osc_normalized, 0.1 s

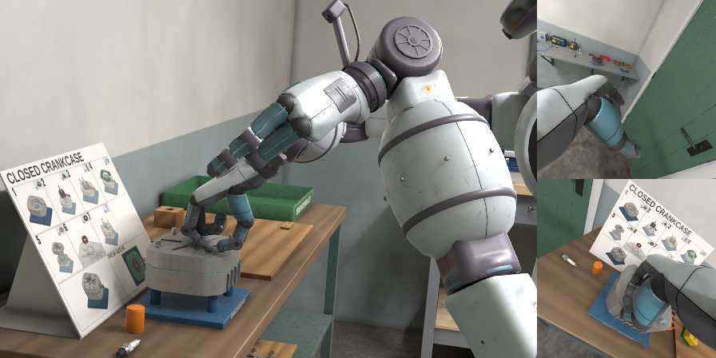R 676 127 983, -2 2 -100, 100 6 -1, 0, tips 25 45 132, 27 70 136, 9 55 85. L 531 589 1232, 79 5 -61, 9 -100 4, 68, tips 21 2 153, 21 -118 155, 9 -54 93. Base. Camera 272 1553 1380, 21 -96 -17, -97 -23 7

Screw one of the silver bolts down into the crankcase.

[0.004, 0.001, -0.001, 0.003, -0.005, -0.045, 1.00, 0.001, -0.019, 0.006, -0.005, 0.031, 0.018, 0.000, 0.000, 0.000, 0.000, 0.000, 0.000, 0.000, 0.000, 0.000, -0.14, 0.000, 0.000, 0.000, 0.000, 0.000, 0.000, 0.000, 0.000, 0.000, 0.000, 0.000, 0.000]
